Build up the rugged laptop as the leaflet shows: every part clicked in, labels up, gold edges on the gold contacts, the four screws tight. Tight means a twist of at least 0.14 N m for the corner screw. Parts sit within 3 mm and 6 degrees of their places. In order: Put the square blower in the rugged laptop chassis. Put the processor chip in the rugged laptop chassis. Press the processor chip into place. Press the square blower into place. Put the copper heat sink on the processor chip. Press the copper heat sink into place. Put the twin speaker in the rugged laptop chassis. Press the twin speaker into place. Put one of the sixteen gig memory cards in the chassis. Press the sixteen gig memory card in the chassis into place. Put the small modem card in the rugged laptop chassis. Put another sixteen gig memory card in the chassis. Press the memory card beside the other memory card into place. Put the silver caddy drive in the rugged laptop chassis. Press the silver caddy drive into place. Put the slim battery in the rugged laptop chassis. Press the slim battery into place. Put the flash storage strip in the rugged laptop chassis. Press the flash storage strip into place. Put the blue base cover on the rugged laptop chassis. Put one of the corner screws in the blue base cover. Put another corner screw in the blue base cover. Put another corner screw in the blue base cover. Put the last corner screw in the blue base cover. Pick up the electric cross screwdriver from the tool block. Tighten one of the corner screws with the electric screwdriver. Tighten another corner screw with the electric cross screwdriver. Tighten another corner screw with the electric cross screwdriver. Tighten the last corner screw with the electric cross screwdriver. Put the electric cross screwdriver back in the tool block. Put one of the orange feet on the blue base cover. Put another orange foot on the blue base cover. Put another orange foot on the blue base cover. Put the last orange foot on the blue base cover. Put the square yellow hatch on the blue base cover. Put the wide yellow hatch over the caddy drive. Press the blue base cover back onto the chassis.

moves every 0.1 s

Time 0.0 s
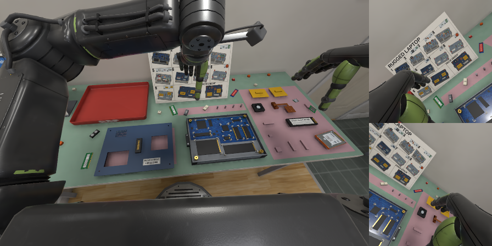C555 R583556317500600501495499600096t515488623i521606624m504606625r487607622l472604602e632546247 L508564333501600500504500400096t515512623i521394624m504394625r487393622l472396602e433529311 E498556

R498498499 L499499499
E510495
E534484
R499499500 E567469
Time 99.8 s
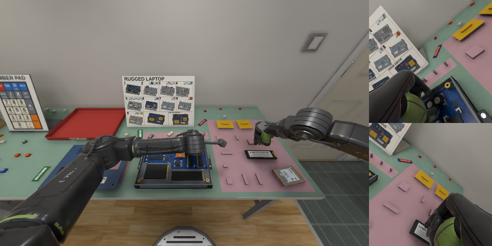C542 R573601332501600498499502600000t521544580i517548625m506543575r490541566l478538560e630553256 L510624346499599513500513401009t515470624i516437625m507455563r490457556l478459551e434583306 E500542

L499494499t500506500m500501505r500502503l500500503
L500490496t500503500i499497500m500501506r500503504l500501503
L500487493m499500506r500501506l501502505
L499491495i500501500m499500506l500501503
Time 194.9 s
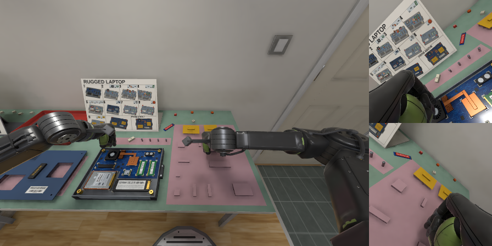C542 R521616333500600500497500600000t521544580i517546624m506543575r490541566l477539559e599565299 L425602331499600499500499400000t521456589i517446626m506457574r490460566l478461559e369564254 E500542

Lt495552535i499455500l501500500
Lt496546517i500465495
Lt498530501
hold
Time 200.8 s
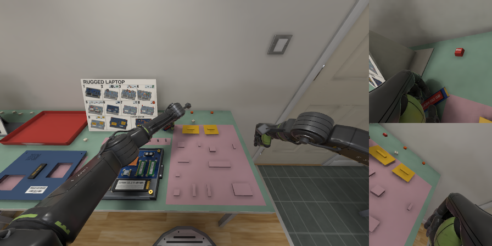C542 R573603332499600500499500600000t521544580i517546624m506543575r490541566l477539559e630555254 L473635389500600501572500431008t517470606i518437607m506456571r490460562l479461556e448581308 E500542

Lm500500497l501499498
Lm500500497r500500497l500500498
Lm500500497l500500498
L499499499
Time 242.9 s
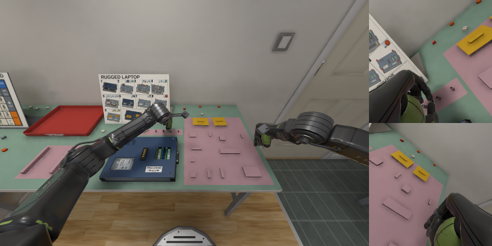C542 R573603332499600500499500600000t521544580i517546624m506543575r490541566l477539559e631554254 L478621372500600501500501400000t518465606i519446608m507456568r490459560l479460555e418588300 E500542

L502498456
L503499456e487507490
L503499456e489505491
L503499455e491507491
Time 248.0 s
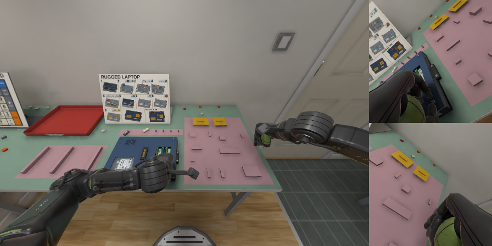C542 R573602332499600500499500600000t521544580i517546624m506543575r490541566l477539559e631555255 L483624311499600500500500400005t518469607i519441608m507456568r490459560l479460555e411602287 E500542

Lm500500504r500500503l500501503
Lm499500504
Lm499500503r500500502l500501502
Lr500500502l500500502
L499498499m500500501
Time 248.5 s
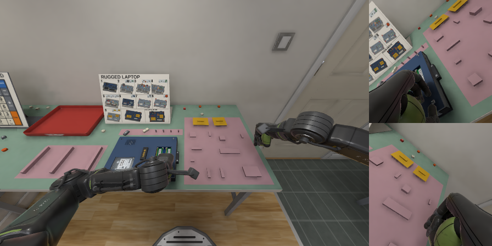C542 R573602332499600500499500600000t521544580i517546624m506543575r490541566l477539559e631555255 L483624311499600500500500400008t518470606i518437608m506456574r490459564l478461558e411602287 E500542

L499494499r500500502
L500489499r500501501
L500483499e503488512
L499480500e499474520
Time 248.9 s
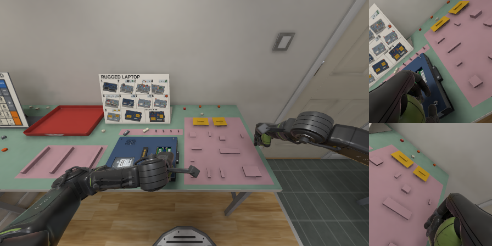C542 R573602332499600500499500600000t521544580i517546624m506543575r490541566l477539559e631555255 L484620311499600500500500400008t518470606i518437608m506456574r490460566l478461559e413600290 E500542

L499486500e497477516
hold
L499499499
hold
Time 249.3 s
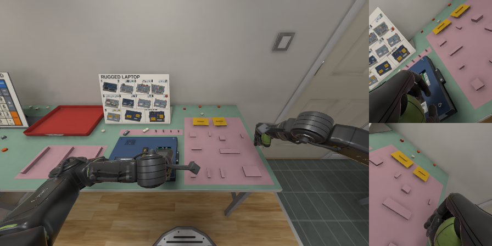C542 R573602332499600500499500600000t521544580i517546624m506543575r490541566l477539559e631555255 L484616311499600500500500400008t518470606i518437608m506456574r490460566l478461559e412594294 E500542

L498499504
L494499522e486482504
L489499539e480476503
L486499548e482481500
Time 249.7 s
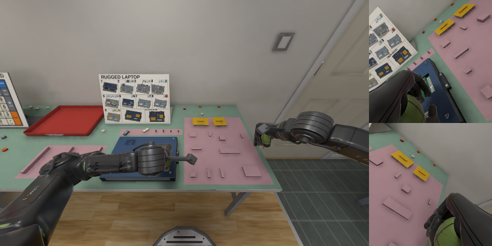C542 R573602332499600500499500600000t521544580i517546624m506543575r490541566l477539559e630555255 L481616320499600500500500400008t518470606i518437608m506456574r490460566l478461559e407588295 E500542

L487499549
L487500548
L487499548501500499500
L487499548
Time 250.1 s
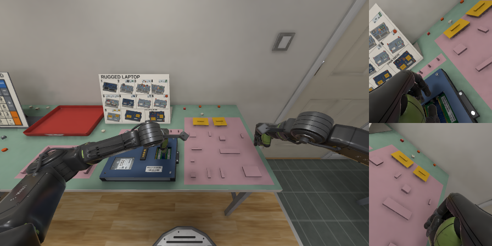C542 R574602332499600500499500600000t521544580i517546624m506543575r490541566l477539559e631555255 L476616341499600499500499400008t518470606i518437608m506456574r490460566l478461559e404584294 E500542

L487499548
L487499548
L487499548
L487499548
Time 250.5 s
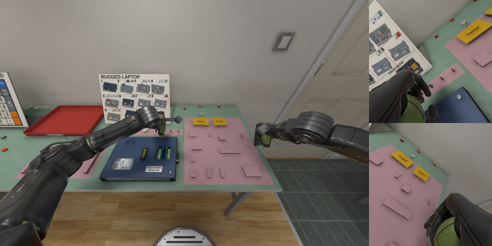C542 R574602332499600500499500600000t521544580i517546624m506543575r490541566l477539559e631554254 L471616362500600500500500400008t518470606i518437608m506456574r490460566l478461559e406582297 E500542

L488502546
L491514535
L493521523
L496515511
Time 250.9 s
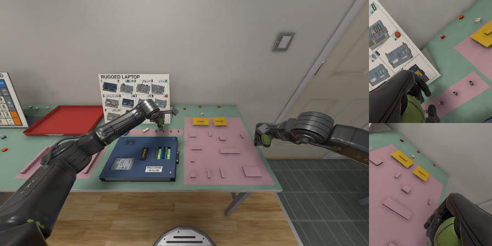C542 R574602332499600500499500600000t521544580i517546624m506543575r490541566l477539559e631554254 L467622378500600500500500400008t518470606i518437608m506456574r490460566l478461559e412582300 E500542

hold
L500500499
hold
hold
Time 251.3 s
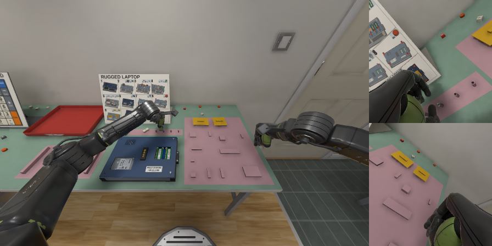C542 R574602332499600500499500600000t521544580i517546624m506543575r490541566l477539559e631554254 L466623379500600500500500400008t518470606i518437608m506456574r490460566l478461559e412582300 E500542

L499501499
L499506499
L500512499
L500513500
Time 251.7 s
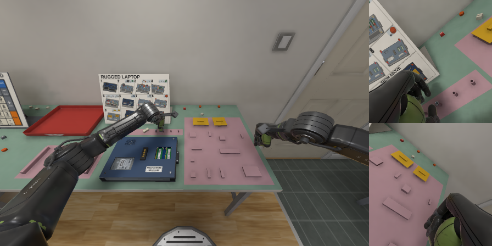C542 R574602332499600500499500600000t521544580i517546624m506543575r490541566l477539559e631554254 L467626379500600500501500400008t518470606i518437608m506456574r490460566l478461559e412584299 E500542

L499510500500500499500
L499507499
L499505499
L499502499
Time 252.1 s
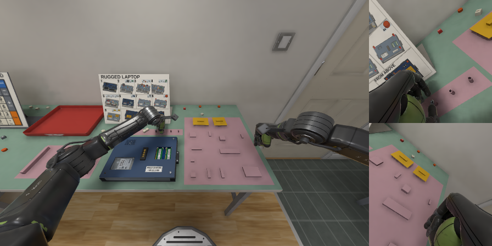C542 R574602332499600500499500600000t521544580i517546624m506543575r490541566l477539559e631554254 L467630379501600500501500400008t518470606i518437608m506456574r490460566l478461559e413586299 E500542

L499500499
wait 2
Lt500495500i500505500
hold
Li500506500
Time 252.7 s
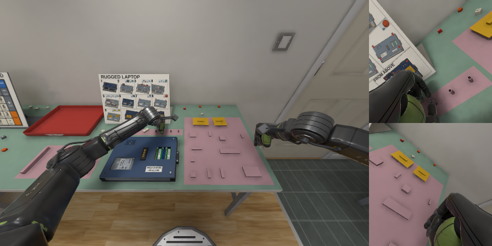C542 R574602332499600500499500600000t521544580i517546624m506543575r490541566l477539559e631554254 L467630379501600500501500400003t518466606i518440608m506456574r490460566l478461559e413586299 E500542

Li501506500
Lt500499500i501506500
Lt500503500i501506499
Lt500501499i500502498
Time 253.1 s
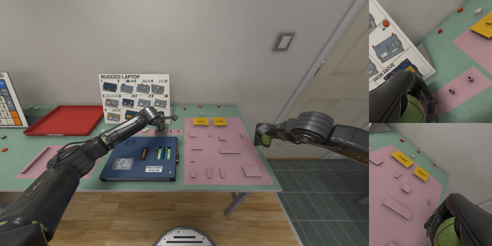C542 R574602332499600500499500600000t521544580i517546624m506543575r490541566l477539559e631554254 L467630379501600500501500400000t518465607i519446609m506456574r490460566l478461559e413586299 E500542

Lt500499499m500500498r500499498l501500498
Lt500497499i500502498m500500497r500500497
Lm500500497r500500497l500500497
Lm500500497r500500497
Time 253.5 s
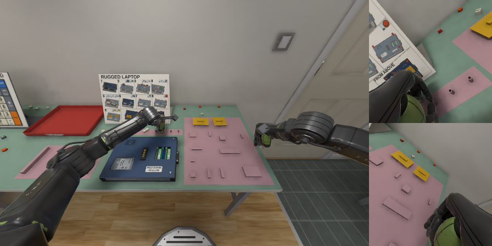C542 R574602332499600500499500600000t521544580i517546624m506543575r490541566l477539559e631554254 L467630379501600500501500400000t518465606i519446607m506456571r490460563l479461557e413586299 E500542

Ll500499498
Lm500500498r500499498
L499498499
L499494499
L499491499
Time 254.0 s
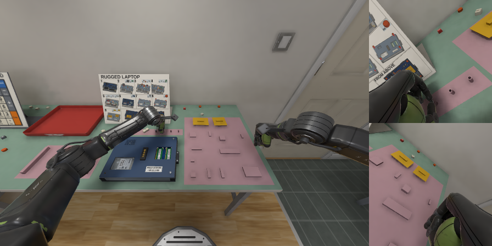C542 R574602332499600500499500600000t521544580i517546624m506543575r490541566l477539559e631554254 L467629379501600500501500400000t518465606i519446607m506456569r490459561l479460555e413585299 E500542

L499490499
L498487498
L496481495500502500500
L490481486500503500500
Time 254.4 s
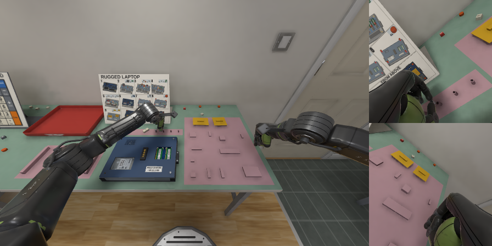C542 R573602332499600500499500600000t521544580i517546624m506543575r490541566l477539559e631554254 L466624378501600500499500400000t518465606i519446607m506456568r490459561l479460555e411583299 E500542

L481489475500504500500e471495486
L474496468500505500500
L473499465499505500500
L473499464499505500500
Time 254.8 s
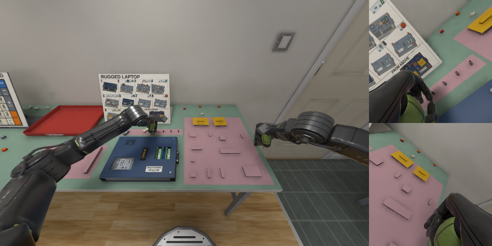C542 R574602332499600500499500600000t521544580i517546624m506543575r490541566l477539559e631554254 L457621366500600501493501400000t518465606i519446607m506456568r490459561l479460555e397582290 E500542

L474499465500505500500
L474499466500505500500
L474499465499505500500
L473499465499505499500
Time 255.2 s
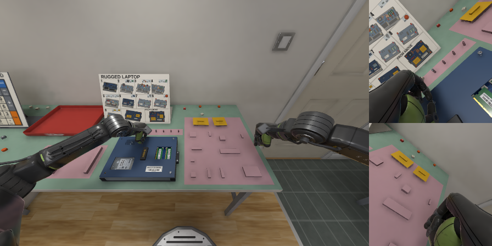C542 R574602332499600500499500600000t521544580i517546624m506543575r490541566l477539559e631554254 L446621351500600501486501401000t518465606i519446607m506456568r490459561l479460555e383580277 E500542

L473499466499505499500
L474499466499505500500
L474498465500505500500
L474498465500505500500
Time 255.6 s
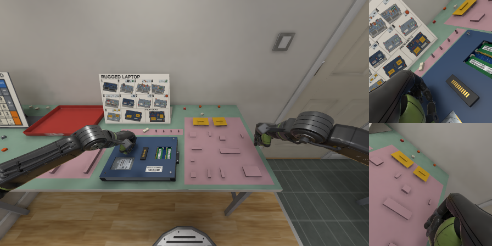C542 R574602332499600500499500600000t521544580i517546624m506543575r490541566l477539559e631554255 L434621337500600501478501402000t518465606i519446607m506456568r490459561l479460555e372573260 E500542

L474499465499504500500
L474499466499504500500
L474498466500505500500
L474499466500505500500
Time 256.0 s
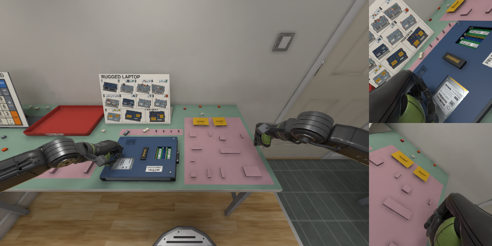C542 R574602332499600500499500600000t521544580i517546624m506543575r490541566l477539559e631555255 L423620322500600501471501404000t518465606i519446607m506456568r490459561l479460555e366559242 E500542

L474499466499505499500
L480499473499504499500
L491499487
L499499498500500500500
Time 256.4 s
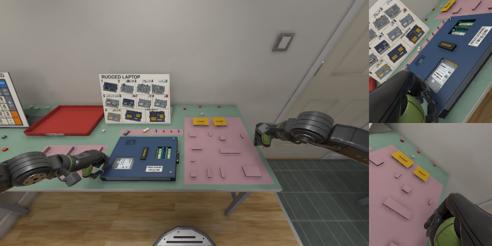C542 R574602332500600500499500600000t521544580i517546624m506543575r490541566l477539559e631555255 L415620311500600501466501406000t518465606i519446607m506456568r490459561l479460555e366546230 E500542

hold
hold
L499500502
L498501504499501501500
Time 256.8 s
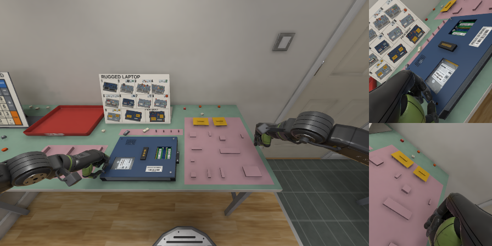C542 R574602332500600500499500600000t521544580i517546624m506543575r490541566l477539559e631555255 L415620312500600501467501406000t518465606i519446607m506456568r490459561l479460555e366546230 E500542

hold
L499500502500500500500
hold
L500499500
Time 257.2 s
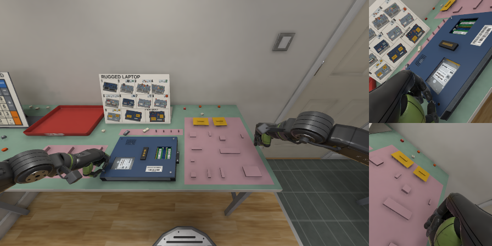C542 R574602332500600500499500600000t521544580i517546624m506543575r490541566l477539559e631555255 L415620313500600500466500406000t518465606i519446607m506456568r490459561l479460555e366547231 E500542

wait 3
L501500500
hold
L501499500
hold
hold
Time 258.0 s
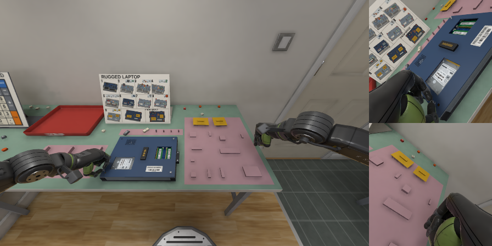C542 R574602332500600500499500600000t521544580i517546624m506543575r490541566l477539559e631555255 L415620313500600500466500406000t518465606i519446607m506456568r490459561l479460555e366547231 E500542

L500500500
L500501499
L501501498
L501501497
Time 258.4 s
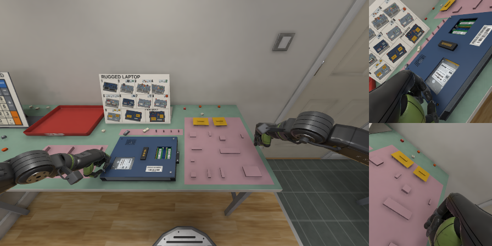C542 R574602332500600500499500600000t521544580i517546624m506543575r490541566l477539559e631555255 L415621313500600500466500406000t518465606i519446607m506456568r490459561l479460555e366547231 E500542

L501501497
L501501498
L501501499i500502500
L500501500
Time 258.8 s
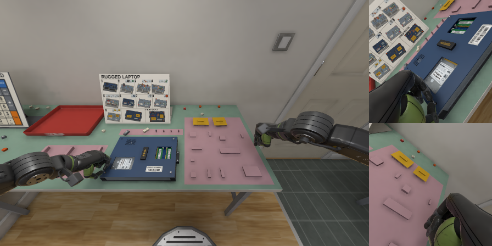C542 R574602332500600500499500600000t521544580i517546624m506543575r490541566l477539559e631555255 L415622312500600500466500406000t518465606i519446608m506456568r490459561l479460555e366547231 E500542

L500501500
L500501500t500497498
L500501500
L500501500
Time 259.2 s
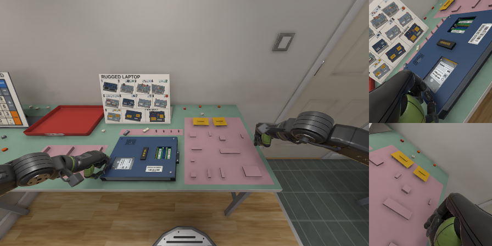C542 R574602332500600500499500600000t521544580i517546624m506543575r490541566l477539559e631555255 L415622312500600500466500406000t518465606i519446608m506456568r490459561l479460555e366547231 E500542

L501501500
L501501500
L500499500
hold
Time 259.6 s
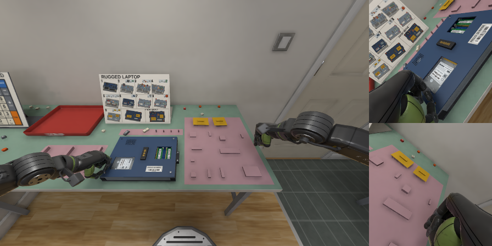C542 R574602332500600500499500600000t521544580i517546624m506543575r490541566l477539559e631555255 L415622312500600500466500406000t517465605i519446609m506456568r490459561l479460555e365548231 E500542

hold
Lt500498500i501504498
hold
hold
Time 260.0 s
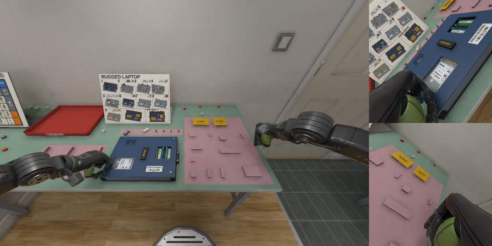C542 R574602332500600500499500600000t521544580i517546624m506543575r490541566l477539559e631555255 L415622312500600500466500406000t517465606i519446609m506456568r490459561l479460555e366548231 E500542

hold
L500499499
L500499498
hold
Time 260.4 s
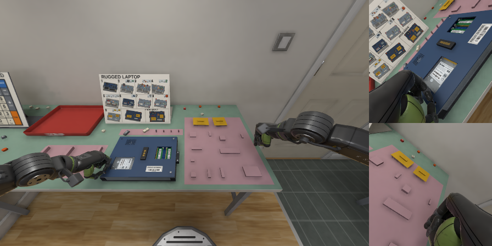C542 R574602332500600500499500600000t521544580i517546624m506543575r490541566l477539559e631555255 L415622312500600500466500406000t517465606i519447608m506456568r490459561l479460555e366547231 E500542

hold
hold
L500500500
L500501500
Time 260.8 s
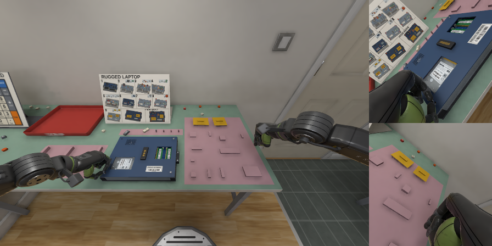C542 R574602332500600500499500600000t521544580i517546624m506543575r490541566l477539559e631555255 L415622312500600500466500406000t517465606i519447608m506456568r490459561l479460555e366547231 E500542

hold
L500499500
hold
hold
hold
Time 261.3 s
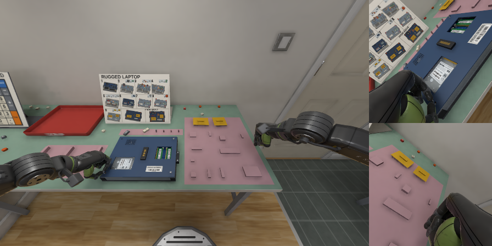C542 R574602332500600500499500600000t521544580i517546624m506543575r490541566l477539559e631555255 L415622312500600500466500406000t517465607i519447608m506456568r490459561l479460555e366547231 E500542

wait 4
L500499500
L500499501
hold
hold
L500500500
